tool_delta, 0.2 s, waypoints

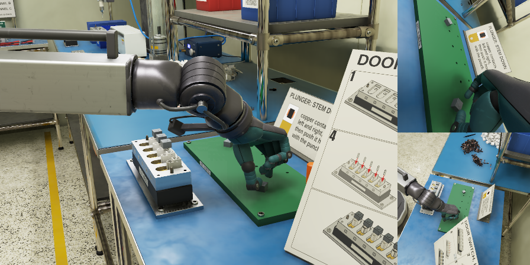R 107 342 681, 29 94 -18, 54 0 84, 10, tips 18 27 104, 18 69 105, 6 36 87, -9 31 78, -18 32 70. Base. Camera 368, -1 34 94, 100 4 0

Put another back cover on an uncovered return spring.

R502500508500500499500t499499500i500499500m500500499r500500499l500500501 B500500500
